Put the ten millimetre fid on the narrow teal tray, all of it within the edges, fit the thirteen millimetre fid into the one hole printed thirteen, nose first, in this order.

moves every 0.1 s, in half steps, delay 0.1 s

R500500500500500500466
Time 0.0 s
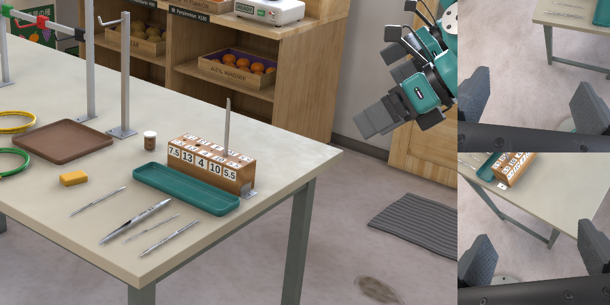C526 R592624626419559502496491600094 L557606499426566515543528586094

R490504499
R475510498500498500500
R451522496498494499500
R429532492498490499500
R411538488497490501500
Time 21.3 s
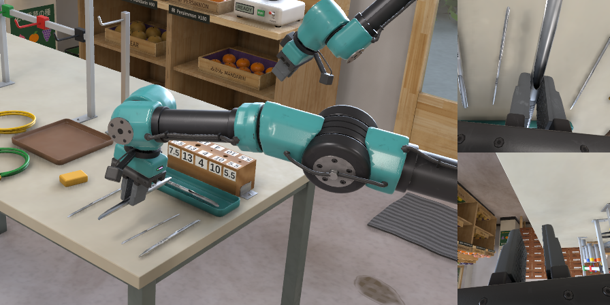C526 R537647672458582540440509420022 L461676558482598505418483554012

L507444517484514526500
L509446524484516528500
L513446530484516528500
L515446535483516530500
L517450538483516530500
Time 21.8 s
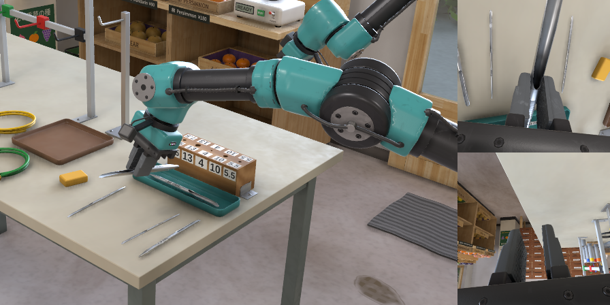C526 R537647672458582540440509420022 L463663563460591496431473567012

L519454543484514528500
L522456548484514528500
L523458548484516528500
L525460551484516528500
L526464553484514528500
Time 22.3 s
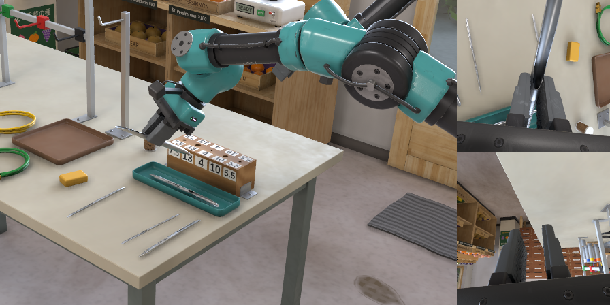C526 R537647672458582540440509420022 L468650575435576491451468581012

L526466558483514530500
L527468556483516530500
L529474557481516529500
L527476556483514530500
L526480558484514528500
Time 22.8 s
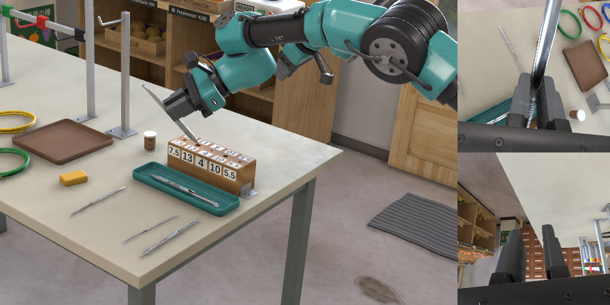C526 R537647672458582540440509420022 L475641590416554492472471591012

L527482556484516528500
L526486553483516530500
L525490551483516530500
L522492546484514528500
L523494544483514530500
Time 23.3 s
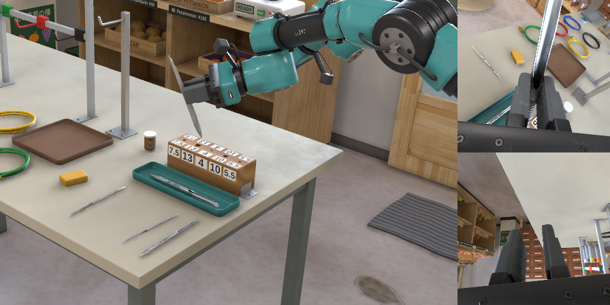C526 R537647672458582540440509420022 L482637604404528499493480598012

L520500539483516530500
L517504536484516528500
L513504530487514525500
L513510524488510521500
L509516516493506514500
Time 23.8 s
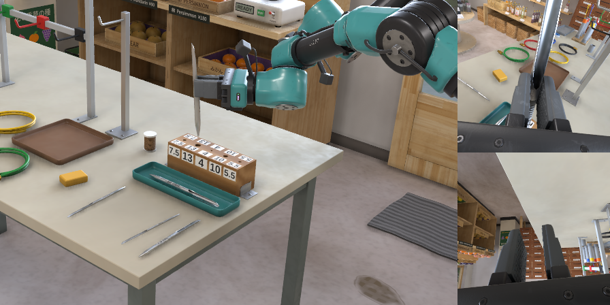C526 R537647672458582540440509420022 L487637615401503510510495599012

L507520511495504507500
L502514505
hold
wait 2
L501502503
L502504505
